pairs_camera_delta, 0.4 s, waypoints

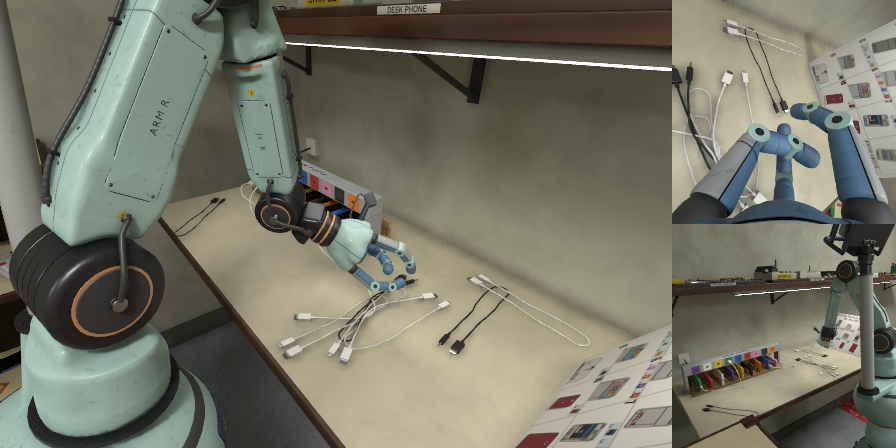R 121 88 691, 85 48 22, 5 35 -94, 27, tips 0 29 102, 15 9 147, -15 9 147. Base. Camera 536, 1 -89 -46

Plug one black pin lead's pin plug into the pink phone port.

position x=+25 y=-1 z=+7 rotation rx=-5.5 ry=-26.2 rz=+7.1 grip=-1 thumb thumb_x=+0 thumb_y=+0 thumb_z=+0 index index_x=+0 index_y=+0 index_z=+0 middle middle_x=+0 middle_y=+0 middle_z=+0 | base forward=+0 left=+0 turn_left=+0.0
